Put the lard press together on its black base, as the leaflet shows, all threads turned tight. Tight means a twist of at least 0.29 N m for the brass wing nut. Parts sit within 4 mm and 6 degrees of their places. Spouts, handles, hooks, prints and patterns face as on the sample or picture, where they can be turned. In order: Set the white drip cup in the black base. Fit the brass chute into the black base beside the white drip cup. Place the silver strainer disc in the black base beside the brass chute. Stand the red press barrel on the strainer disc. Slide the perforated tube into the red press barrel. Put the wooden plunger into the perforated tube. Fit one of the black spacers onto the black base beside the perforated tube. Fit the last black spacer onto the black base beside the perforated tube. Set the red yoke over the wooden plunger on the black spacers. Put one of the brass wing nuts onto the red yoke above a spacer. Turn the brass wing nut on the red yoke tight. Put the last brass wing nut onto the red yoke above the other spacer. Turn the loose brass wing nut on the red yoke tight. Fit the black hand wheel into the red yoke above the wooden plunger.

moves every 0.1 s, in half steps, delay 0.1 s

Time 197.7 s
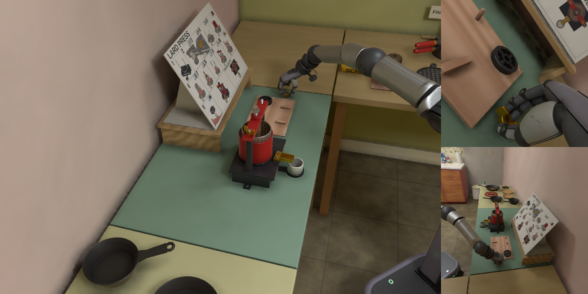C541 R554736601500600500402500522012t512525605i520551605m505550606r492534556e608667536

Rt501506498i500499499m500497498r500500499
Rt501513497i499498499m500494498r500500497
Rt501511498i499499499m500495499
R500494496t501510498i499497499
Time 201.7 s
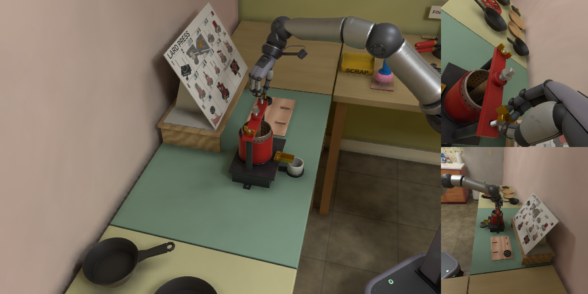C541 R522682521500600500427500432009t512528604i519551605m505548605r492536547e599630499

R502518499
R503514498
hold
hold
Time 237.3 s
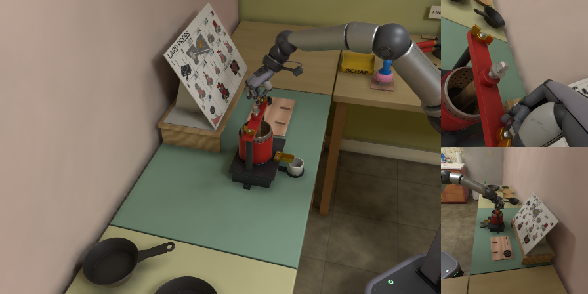C541 R519688518502600497405501467000t518537568i515539604m505536562r492534555e599627491

R495450510
R498454511
Ri497507501
Ri500496499
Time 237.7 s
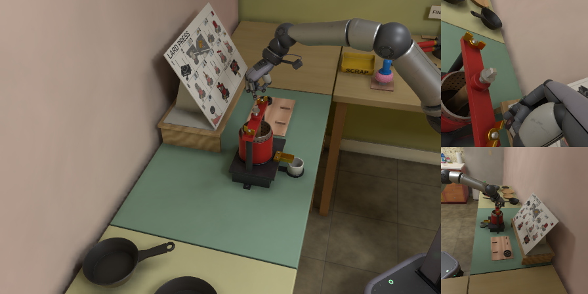C541 R518681520501600498405500468000t518537568i513548607m505536562r492534555e600626491

hold
Ri501496499
Ri501495499
R502498499
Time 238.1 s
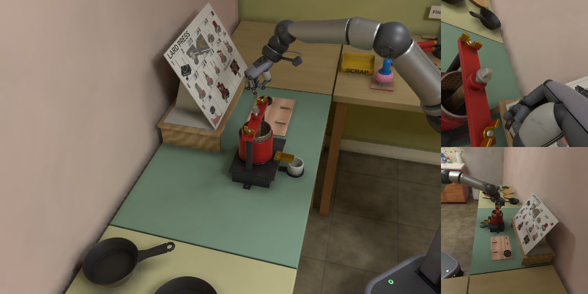C541 R518681520501600498405500468000t518537568i514542605m505536562r492534555e600626491

R503498501500498500500
R511502510501490502500
R518506522501480502500
R525512532504472502500
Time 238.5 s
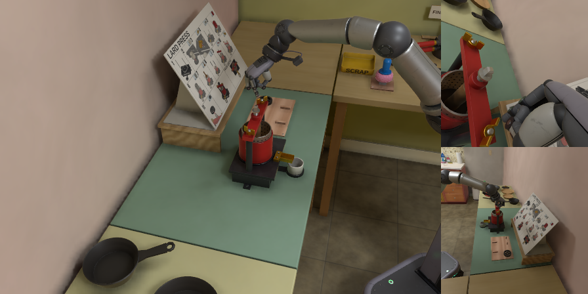C541 R519681521501600498407500463000t518537568i515540605m505536562r492534555e601626493

R524518534504472502500e500514538
R518528524503480501500
R513532509
R516524495500496500500
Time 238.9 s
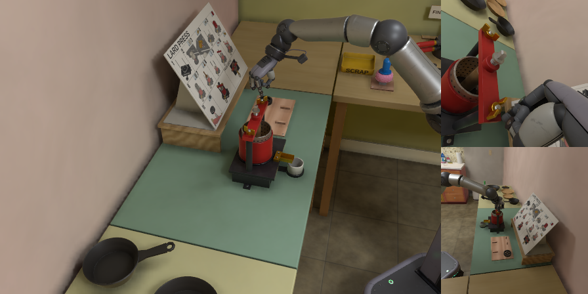C541 R523686526500600500413500451000t518537568i515540605m505536562r492534555e601628498

R521510484501496502500
R522500479501484502500
R517498475500472500500
R511500469499462498500
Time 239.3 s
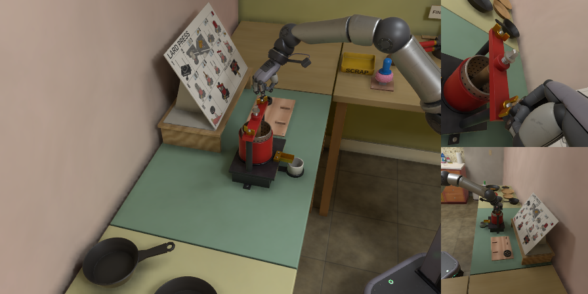C541 R525688525499600500417499445000t518537568i514543605m505536562r492534555e603626499

R510498460499458498500i500498499
R507500455499458498500
R506500449499456498500i500498499
R501498445499456498500
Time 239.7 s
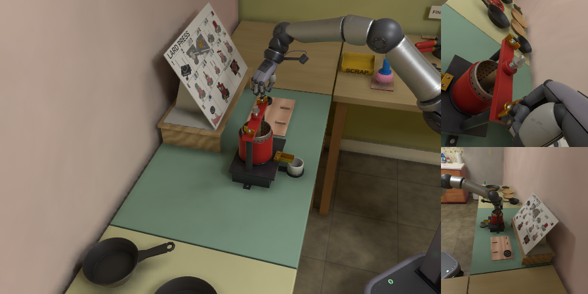C541 R523688525499600500432499427000t518537568i515535602m505536562r492534555e600629502

R500498443499456498500i500502501
R499496446500456500500i499507504
R499498453502460499500i498511506
R501498457500472500500i497515508
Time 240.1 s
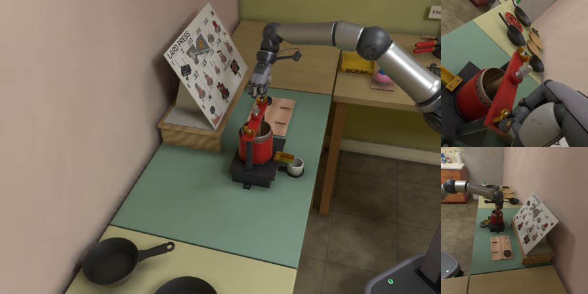C541 R522688522500600500453500412000t518535568i517523596m505536562r492534555e595638505

Ri497517509
Ri497519509
Ri496521510
Ri496523510
R505496466i495524510
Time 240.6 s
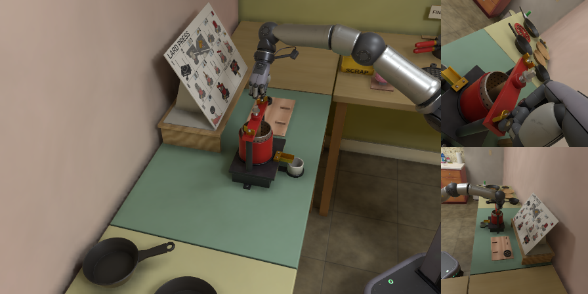C541 R522688522500600499458499409000t518535568i517524597m505536562r492534555e594640506

R514492496502502499500t499501500i495526510
R520488520502504499500i494527510
R517494520502506499500t500501500i494526509
R511504507500510500500t500502500i495523505
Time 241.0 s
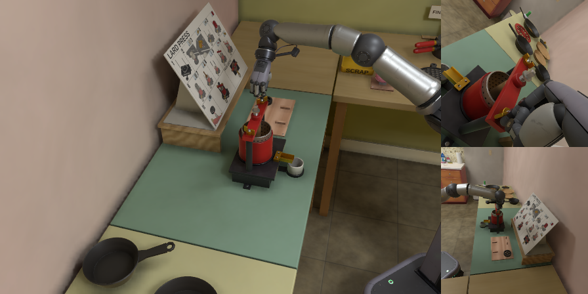C541 R523686524500600500458500409000t517536568i515538604m505536562r492534555e594642509

R508508495500522500500i495522503e512470485
R510508486500534500500
R513506483500544500500i496519502
R512506478500546500500
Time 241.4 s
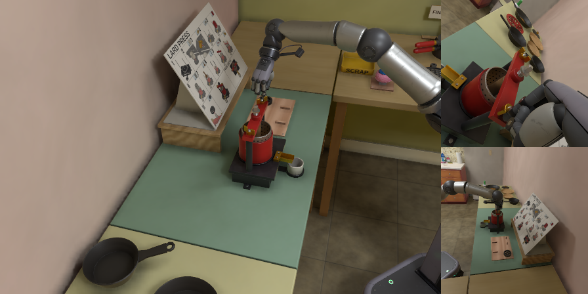C541 R524687525499600500442499418000t517537568i514544606m505536562r492534555e598635506

R513508475501548497500i496516502
R513508473501546497500
R511508469501546497500
R509508466499546498500e516468450
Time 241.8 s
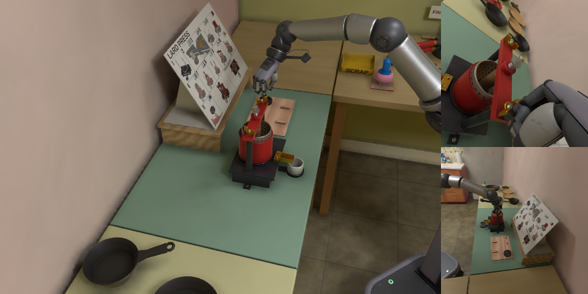C541 R526686525499600500421499439000t517537568i513546606m505536562r492534555e603626500

R509508461499546498500i497513501
R507508458499544498500i497509501
R504508455498544497500i498508501
R503508453498540497500i498506501
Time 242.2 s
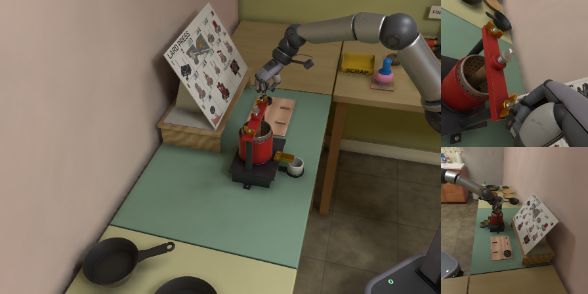C541 R526687525499600501406499465000t517537568i513547607m505536562r492534555e606621491

R502508454498524497500i498505500
R500508455499510498500i499503500
R498508456i499500500
hold
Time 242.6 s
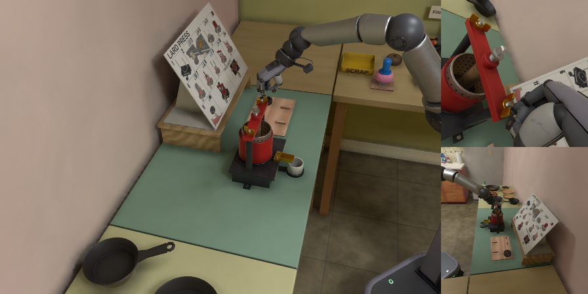C541 R527686524498600501402499479000t517537568i513549607m505536562r492534555e606620487

Ri500499500
R497506462i500498499
R495502484498490497500
R490498504i500498499
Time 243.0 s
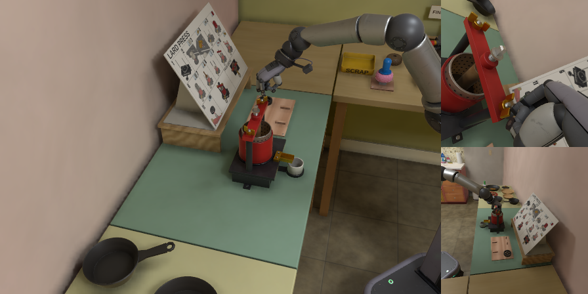C541 R526686525499600501403499478000t517537568i513547606m505536562r492534555e606620487

R489502505499490498500i500497499
R492506498i500497499
R499508491498498501500i500497499
R504506483499504498500i500497499
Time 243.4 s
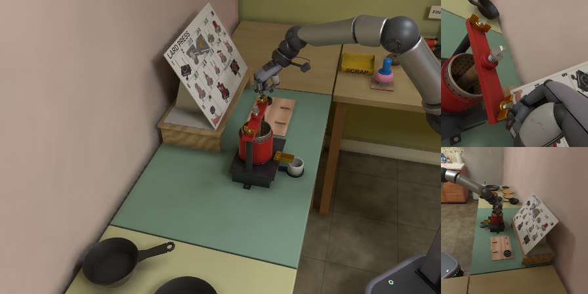C541 R525687525499600500403499474000t517537568i514542605m505536562r492534555e604622491

R506504480499506498500i500497499
R507504477499506498500i501495498
R507504474499506498500i501494498
R507504470499506498500i501492497e499496477
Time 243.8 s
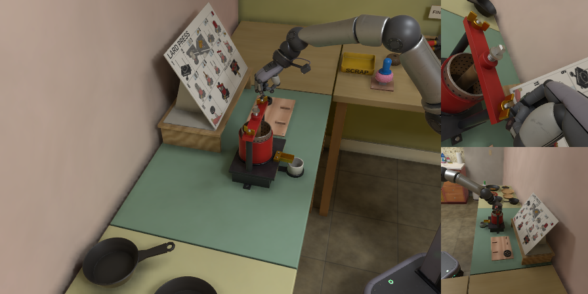C541 R525687525499600500402499478000t517537568i514543605m505536562r492534555e605621489

R507504467499506498500i502491497e498496475
R507504462499506498500i502489496
R507504458497504499500i502488495
R506504456497502499500i502486495
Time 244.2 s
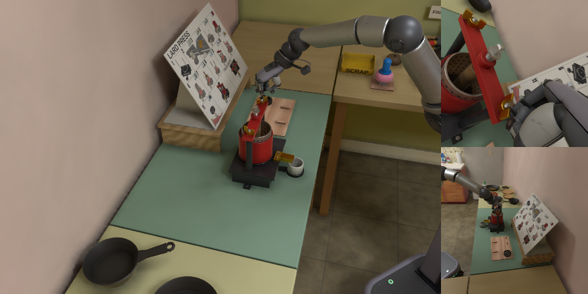C541 R526687524499600501401499484000t517537568i514544605m505536562r492534555e605620485

R504504455496500498500i503485494
Ri503484493
hold
Ri503484493
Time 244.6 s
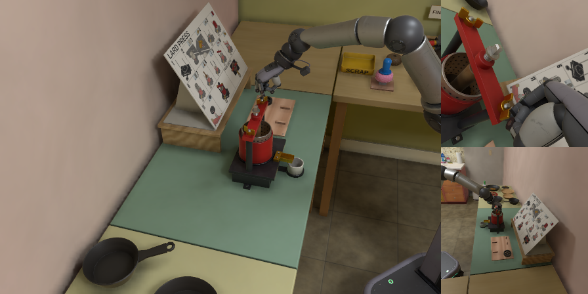C541 R526687524499600501401499487000t517537568i514543605m505536562r492534555e606620484

hold
R506504456
R506504461496492498500
R505504464496490498500
R506504461496488498500
R507504455
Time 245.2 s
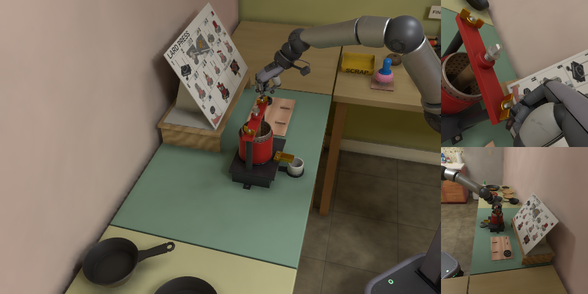C541 R526687524499600501401499485000t517537568i514543605m505536562r492534555e606620485

R506504454
hold
hold
R502498480496488498500
R499494503496482498500
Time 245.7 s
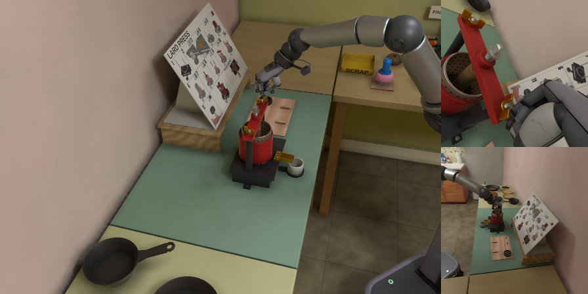C541 R526687524499600501401499484000t517537568i514543605m505536562r492534555e605620485

R499498506499480498500
R500502500500482500500
R505504492500490500500i502489495
R509502485498498501500i502489494
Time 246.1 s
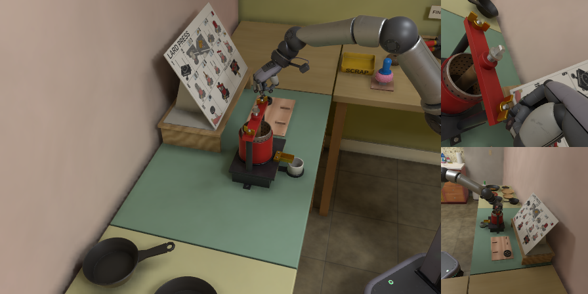C541 R524687525500600501404500473000t517537568i515538604m505536562r492534555e604622491

R512502481
R511502476499504498500i502489495
R512502474499504498500
R512502471499504498500i502490495
